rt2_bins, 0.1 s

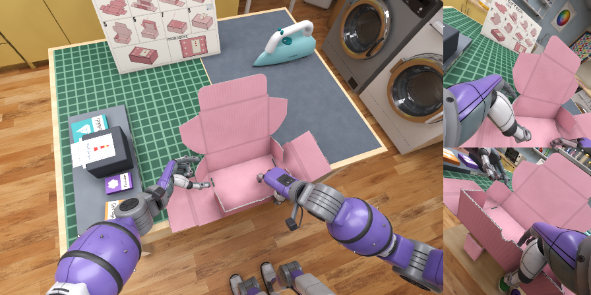R 348 -5 16, 2 1 -100, 96 27 2, 44, tips 15 5 124, 15 86 125, 6 44 73, -10 41 65. L 446 184 85, -6 -90 -43, -97 -5 23, 52, tips 15 0 124, 15 -91 126, 6 -44 74, -10 -40 66. Base. Camera 222 236 719, 40 -19 -90, -32 -95 6

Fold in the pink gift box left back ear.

0 128 128 128 128 128 128 140 128 128 128 128 128 128 128 128 128 128 128 128 136 130 127 112 129 132 114 128 128 128 128 128 128 128 128 128 128 128 128 128 128 128
